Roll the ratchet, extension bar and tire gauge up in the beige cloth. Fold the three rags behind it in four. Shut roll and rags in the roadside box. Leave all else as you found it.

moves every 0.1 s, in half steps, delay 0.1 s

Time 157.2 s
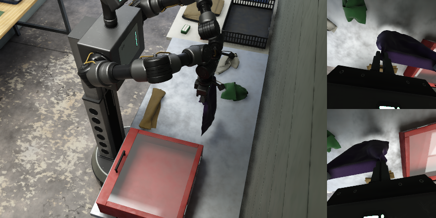C550 R542814523500600500467500405002e490728491 L557814566500600500467500405009e542727625

hold
hold
hold
hold
hold
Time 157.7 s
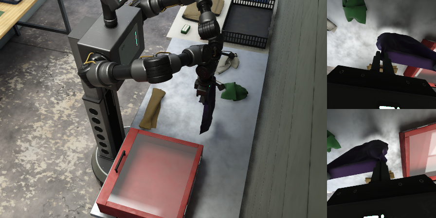C550 R542814523500600500467500405002e490728491 L556814566500600500467500405009e542728625

hold
hold
hold
hold
hold
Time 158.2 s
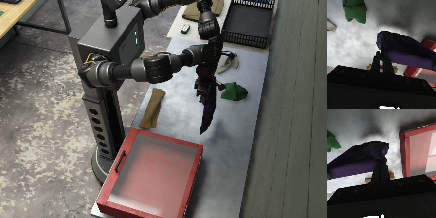C550 R542814523500600500467500405002e490728491 L556814566500600500467500405009e542728625

hold
hold
hold
hold
hold
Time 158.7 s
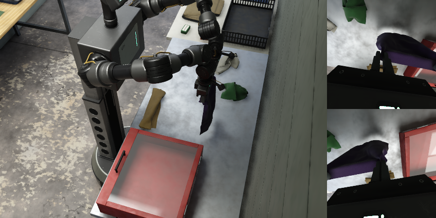C550 R542814523500600500467500405002e490728491 L556814566500600500467500405009e542728625

hold
hold
hold
hold
hold
